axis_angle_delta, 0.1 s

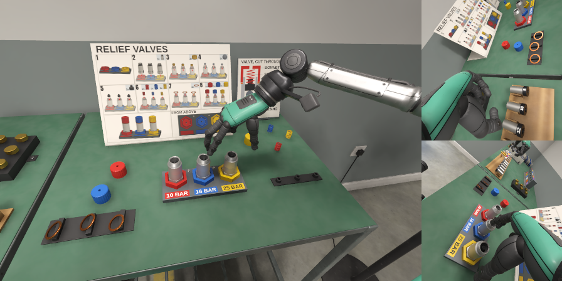R 473 -239 110, 1 4 -100, 17 98 4, 96, tips 15 -12 123, 24 105 125, 6 104 126, -10 40 66, -22 39 60. L 521 361 152, 0 0 -100, -51 86 0, 13, tips 17 -27 107, 17 -67 108, 6 -43 74, -10 -41 66, -22 -40 59. Base. Head -22 31. Camera 150 -33 433, 71 -32 -63, -37 -93 6

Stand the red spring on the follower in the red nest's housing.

right position: 0.1 -0.4 0.1; rotation: -0.41 0.17 -0.89 0.6; thumb: 0.0 0.2 0.0; index: 0.0 -0.4 0.1; middle: 0.0 -0.1 0.0; ring: 0.0 -0.1 0.0; little: 0.0 0.0 0.0
left index: 0.0 0.0 0.0; middle: 0.0 0.0 -0.1; ring: 0.0 0.0 0.0; little: 0.0 0.0 0.0
base: 0.0 0.0 0.0
head: 0.1 0.0
